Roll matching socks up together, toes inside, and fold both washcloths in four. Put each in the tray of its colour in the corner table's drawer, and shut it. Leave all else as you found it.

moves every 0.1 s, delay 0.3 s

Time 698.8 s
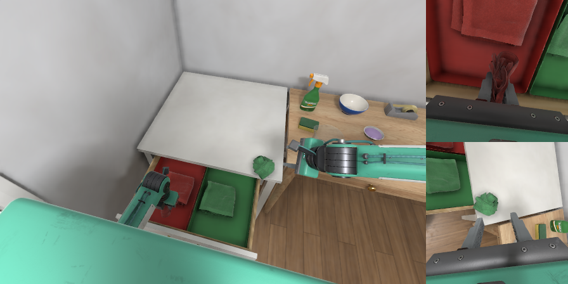C552 R564644348477578558523446581050e644552274 L449711330499600500596501473017e416651243 E514552

L499520499
L499515500
L500510500
L500504499
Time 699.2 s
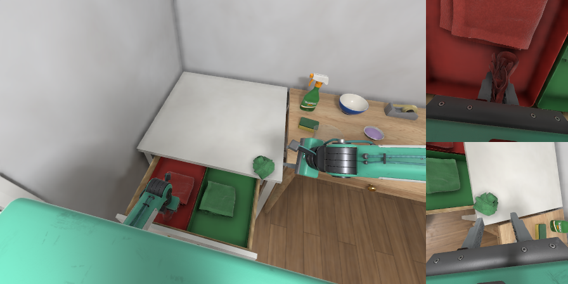C552 R564644348477578558523446581050e644552274 L449723329499600500596501473017e417651244 E514552

L500501499
hold
hold
hold
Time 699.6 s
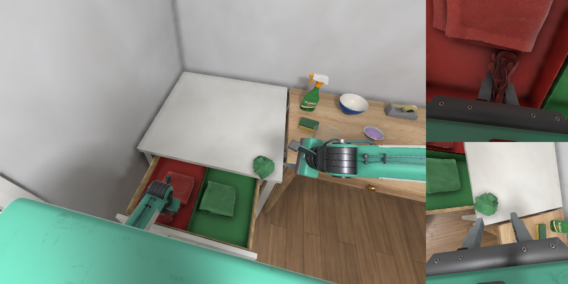C552 R564644348477578558523446581050e644552273 L449726329499600500596501473017e418652244 E514552

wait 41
L499501499
L499503499
L499505498500501499500
L500506498
L499507498
L499506498
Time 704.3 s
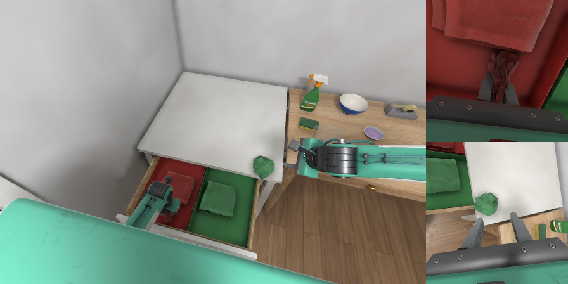C552 R564644348477578558523446581050e644552274 L449727329499600500596501473017e418652244 E514552

L499505498
L500504498
hold
hold
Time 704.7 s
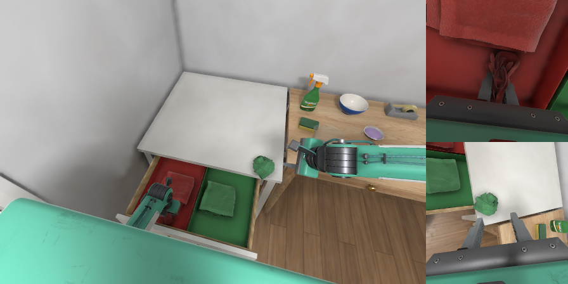C552 R564644348477578558523446581050e644552274 L449730329500600500596500472017e418652244 E514552

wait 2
L499500499500500499540
L499500499500500499540
L499500499500500500540
L500500500500500500540
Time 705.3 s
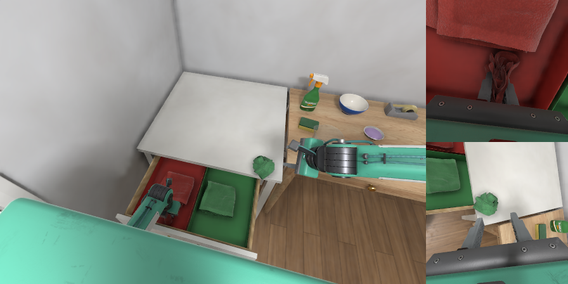C552 R564644348477578558523446581050e644552274 L449731329500600500596500472017e418652244 E514552

L500500500500500500540
L500499500500500500531
hold
hold
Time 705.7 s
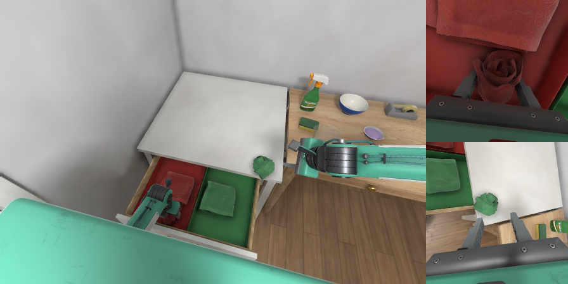C552 R564644348477578558523446581050e644552274 L449731328501600500596499472079e418652244 E514552

hold
L499500499
hold
hold
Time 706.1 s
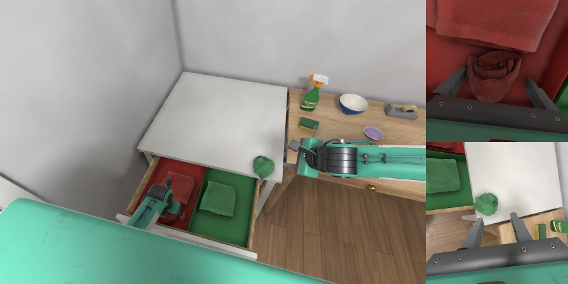C552 R564644348477578558523446581050e644552274 L449731329501600500596499472110e418652245 E514552

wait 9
L501499500
hold
L500500499
hold
hold
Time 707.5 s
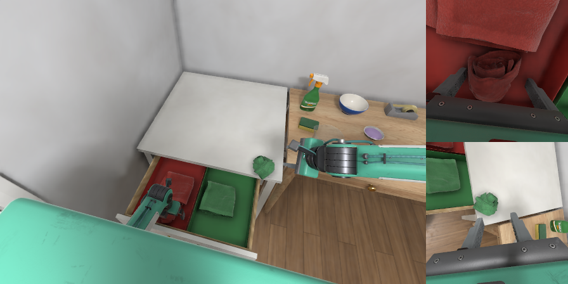C552 R564644348477578558523446581050e644552274 L449731329501600500596499472110e418652245 E514552

hold
R499501501499501500540 L498497500
R499503503497503500540 L497495500
R499505504495504499540 L496492501
R499507506494505499540e491500513 L496489501
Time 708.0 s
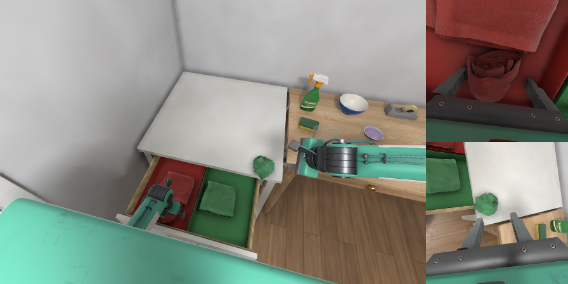C552 R564644348477578558523446581050e644552274 L449731328501600500596499472110e418652244 E514552

R498509508492507499540e490506514 L497486500e499498501
R498511509490508499540e486505518 L498483499e499500497
R498512510490509499531e483499521 L499481499e500502497
R499511510490509499500 L499481500e498500499
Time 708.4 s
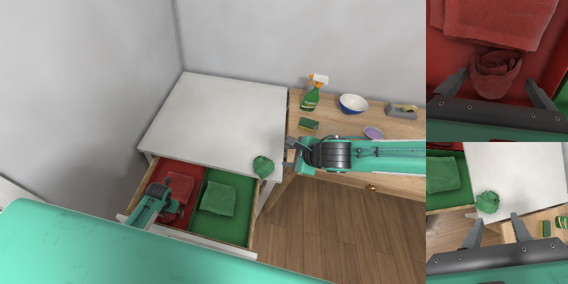C552 R564647351480582554527451583058e641552278 L448729329501600500596499472110e417651244 E514552

R498511509490509499500 L499482499
R498511510490509499500 L499482499
R499512509490509499500 L500481499
R499512509490509499500 L500481500
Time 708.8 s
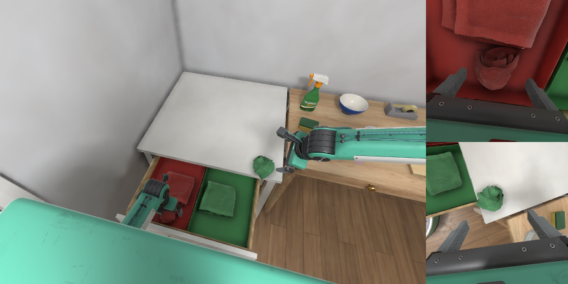C552 R564652355487589543537464586110e634552286 L447721329501600500596499472110e416651243 E514552

R497514510490508499500 L501481500
R495516510490508499500 L501481501
R494518510490509498500 L501481501
R493519510490509498500 L501481501
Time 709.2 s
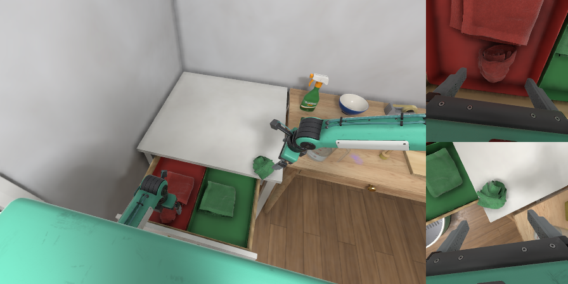C552 R563658359493595531548476584110e627553294 L447713329501600500596499472110e415651242 E514552

R492521510490509499500 L502481500
R492520510491508499500 L502482500
R494518508492507499500e475518513 L501484500
R495514506493506499500 L501486500
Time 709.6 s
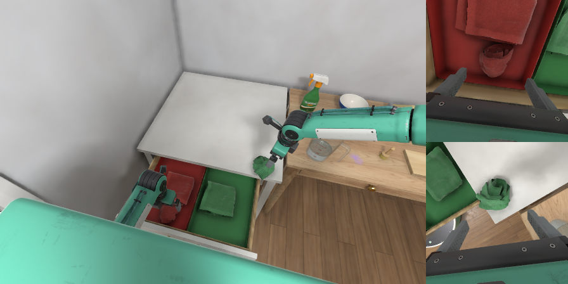C552 R561666364498599516558488580110e618559301 L448705329501600500596499472110e414651243 E514552

R496510505495505499500 L501490500
R497507503497503500500 L501493500
R498503501498502500500
L500498499
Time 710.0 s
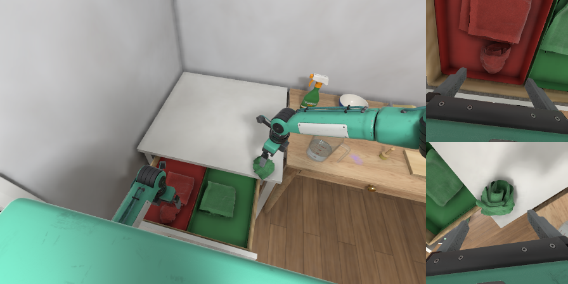C552 R558674368500600503567498574110e608567306 L449699330501600500596499472110e414651243 E514552

hold
R501499499
R501500499
R501502499
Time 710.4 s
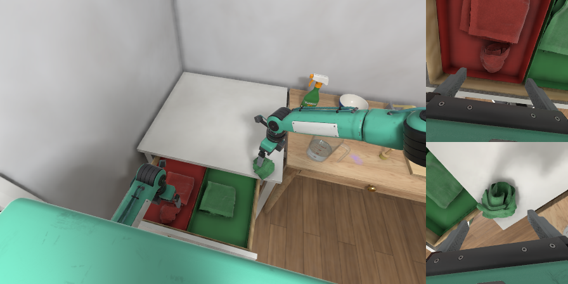C552 R557676369500600499569501572110e605570308 L449697330501600500596499472110e414651244 E514552

R500506499
R500510498
R501513498501500500500
R501517498
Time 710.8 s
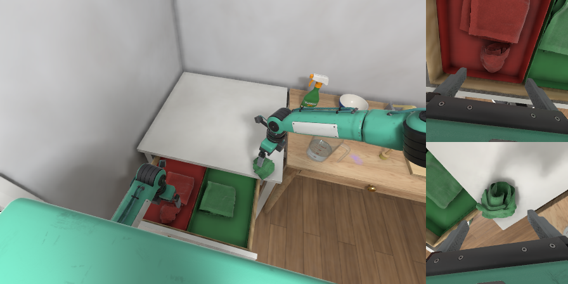C552 R558677369500600500569500572110e605570308 L449697330501600500596499472110e414651244 E514552

R501520498
R501522497e491515501
R501522498
R501522498
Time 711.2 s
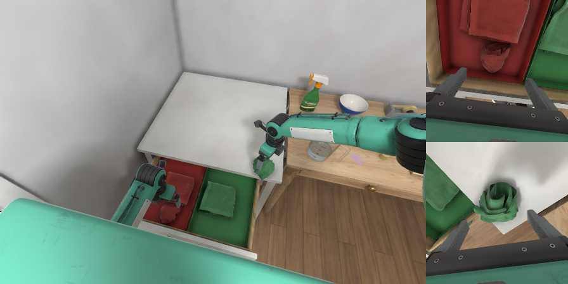C552 R558684369500600500569500572110e604574307 L449697330501600500596499472110e414651244 E514552

R501521497
R501518497
R501515498
R500511498
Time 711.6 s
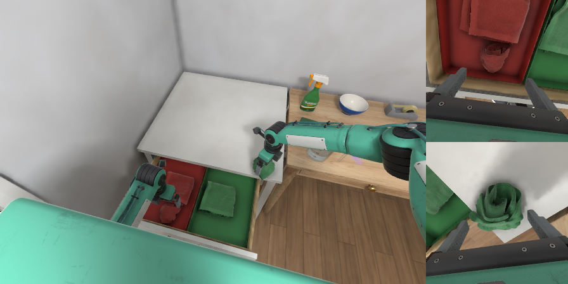C552 R558693369500600500569500572110e601581307 L449697330501600500596499472110e414651244 E514552

R500507499
R500503499
hold
hold
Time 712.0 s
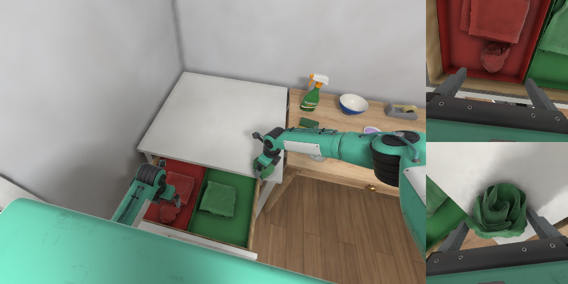C552 R558700368500600500569500572110e598586306 L449697330501600500596499472110e414651244 E514552

hold
hold
R501499499
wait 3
R500499499500500500497
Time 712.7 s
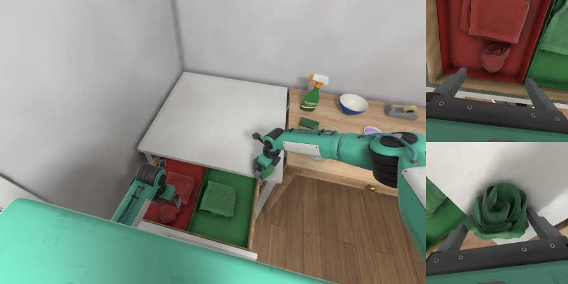C552 R559700368500600500569500572110e598587306 L449697330501600500596499472110e414651244 E514552

hold
R500499499501500500497
hold
R501499499500500500497
hold
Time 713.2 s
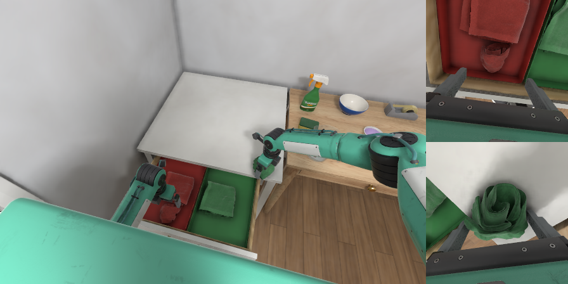C552 R559700368500600500569500572107e598587306 L449697330501600500596499472110e414651244 E514552

R500499499500500500497
hold
R500499499500500500497
hold
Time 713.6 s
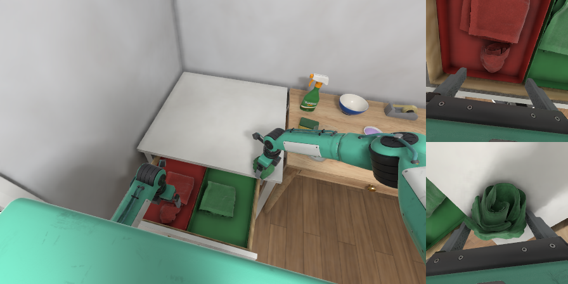C552 R559700368500600501569500572101e598587306 L449697330501600500596499472110e414651244 E514552

R500499499500500500497
hold
R500499499500500500497
hold
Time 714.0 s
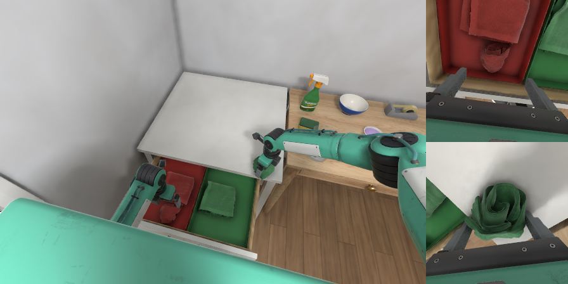C552 R559700368500600500569500572095e598587306 L449697330501600500596499472110e414651244 E514552

R500499498500500500497
hold
R500499499501500500497
hold
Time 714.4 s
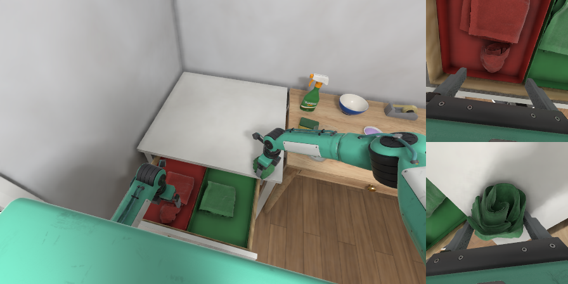C552 R559700368500600500569500572089e598587306 L449697330501600500596499472110e414651244 E514552

R500499499500500500497
hold
R500499499500500500497
hold
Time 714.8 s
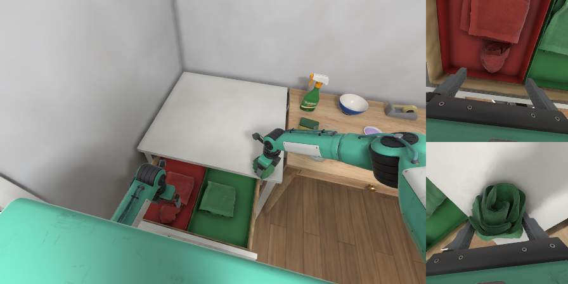C552 R559700368500600501569499572083e598587306 L449697330501600500596499472110e414651244 E514552

R500499499500500500497
hold
R500499499500500500497
hold
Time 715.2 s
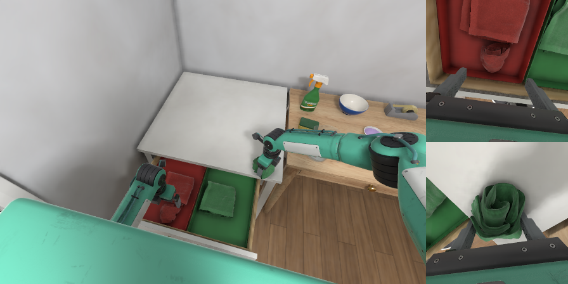C552 R559700368500600501569499572077e598587306 L449697330501600500596499472110e414651244 E514552

R500499499500500500497
hold
R500499499500500500497
hold
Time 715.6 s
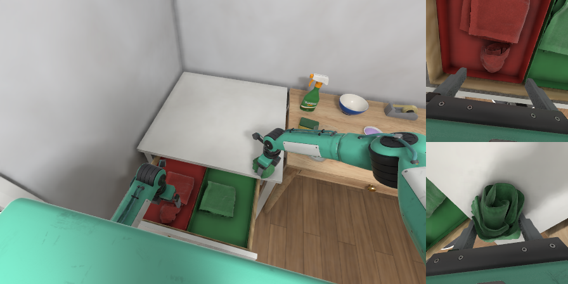C552 R559700368500600501569500572071e598587306 L449697330501600500596499472110e414651244 E514552

R500498499500500500497
hold
R500499499500500500497
hold
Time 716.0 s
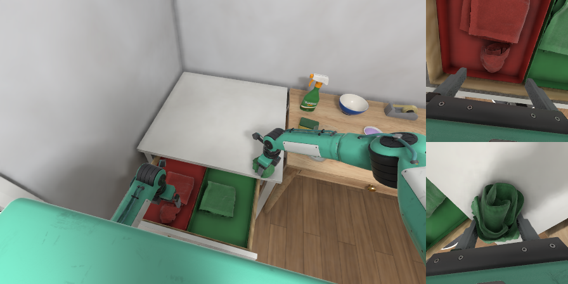C552 R559700368500600500569500572065e598587306 L449697330501600500596499472110e414651244 E514552

R500499499501500500497
hold
R501499499500500500497
hold
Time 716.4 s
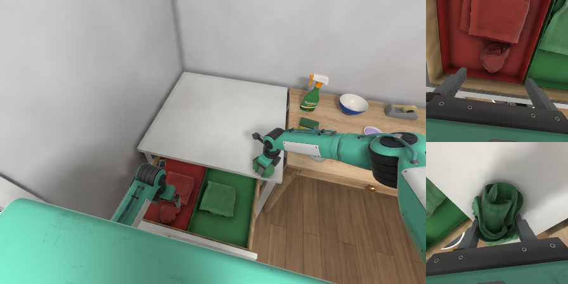C552 R559700368500600500569500572059e598587306 L449697330501600500596499472110e414651244 E514552

R500499499500500500497
hold
R500499499500499500497
hold
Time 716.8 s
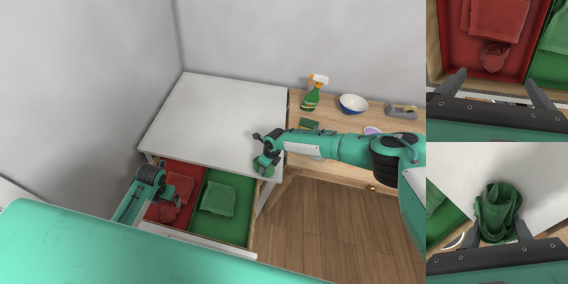C552 R559700368500600501569500572053e598587306 L449697330501600500596499472110e414651244 E514552

R500499499500500500497
hold
R500499499500500500497
hold
